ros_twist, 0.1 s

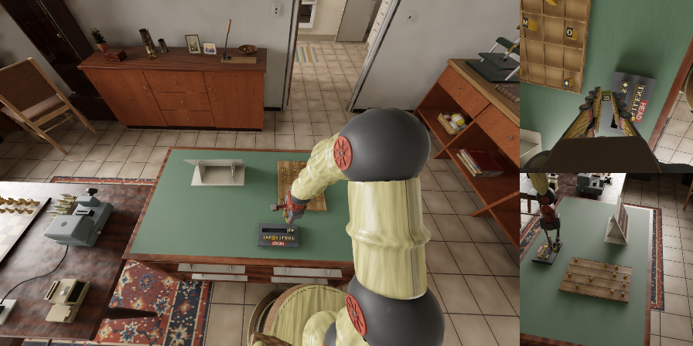R 443 167 87, 10 4 -99, -91 -41 -11, 19. Base. Camera 48 211 943, 58 14 -80, 23 -97 0

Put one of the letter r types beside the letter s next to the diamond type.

twist: {linear: {x: -0.116, y: 0.005, z: -0.026}, angular: {x: 0.00, y: -0.05, z: -0.63}}
gripper: {position: 0.014}
cmd_vel: {linear: {x: 0.000, y: 0.000}, angular: {z: 0.00}}
